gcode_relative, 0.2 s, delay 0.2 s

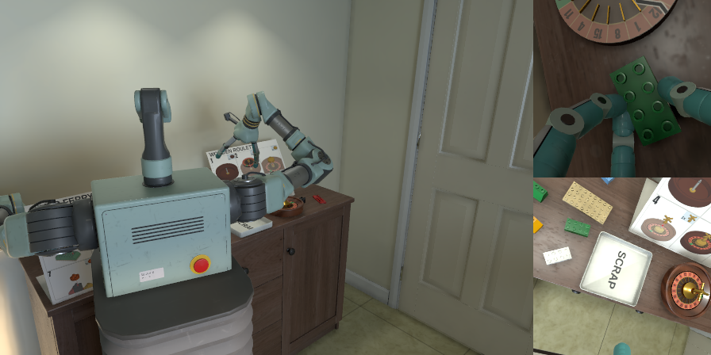R 528 -376 343, 57 10 -82, 18 -98 0, 142, tips 0 -82 147, 71 41 147, -71 41 147. L 652 275 22, 26 -44 -86, -86 -51 0, 17, tips 0 40 146, 5 -1 147, -5 -1 147. Base. Camera -839 132 728, 86 -40 -32, -41 -91 1

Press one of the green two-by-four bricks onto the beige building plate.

T2 G91 G1 X-0.6 Y0.2 Z29.5 A0.0 B0.0 C0.2 S38.2
